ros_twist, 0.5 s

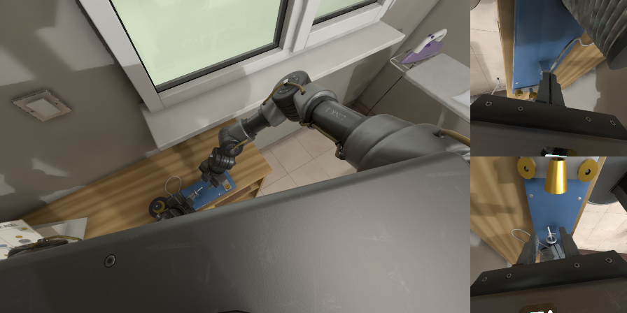R 376 52 99, -3 42 -91, -86 -48 -19, 40. L 336 126 77, 59 -30 -75, 79 41 46, 1. Base. Camera 111 -15 848, 43 -11 -90, -24 -97 0

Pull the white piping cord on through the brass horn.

right_twist: {linear: {x: -0.014, y: 0.059, z: -0.068}, angular: {x: 0.00, y: 0.00, z: 0.00}}
right_gripper: {position: 0.024}
left_twist: {linear: {x: 0.000, y: 0.000, z: 0.000}, angular: {x: 0.00, y: 0.00, z: 0.00}}
left_gripper: {position: 0.000}
cmd_vel: {linear: {x: 0.000, y: 0.000}, angular: {z: 0.000}}
